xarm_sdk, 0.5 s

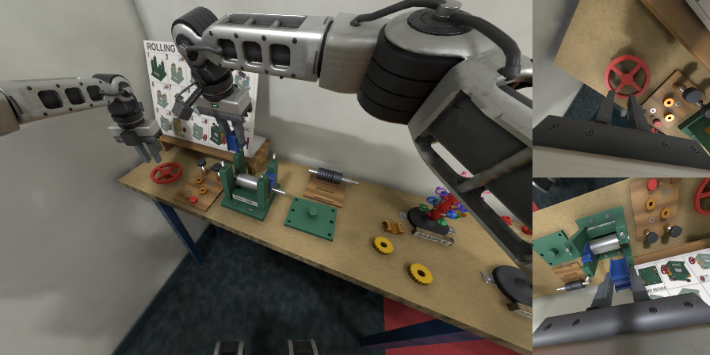R 518 75 1053, 22 -11 -97, 44 90 0, 28. L 575 357 941, 0 0 -100, 0 -100 0, 24. Base. Camera 122 -1 1292, 72 -1 -70, -1 -100 0
right.set_servo_cartesian([517.5, 74.7, 1053.4, -179.8, 14.6, 154.0])
right.set_gripper_position(215)
left.set_servo_cartesian([575.1, 356.7, 941.0, 179.7, 0.2, -0.2])
left.set_gripper_position(183)
base.move(0.0, 0.0, 0.0)

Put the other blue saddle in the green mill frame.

right.set_servo_cartesian([519.0, 92.7, 1020.9, -180.0, 15.0, 155.6])
right.set_gripper_position(137)
left.set_servo_cartesian([575.0, 356.4, 941.1, 179.7, 0.2, -0.2])
base.move(-0.3, -0.1, 0.0)
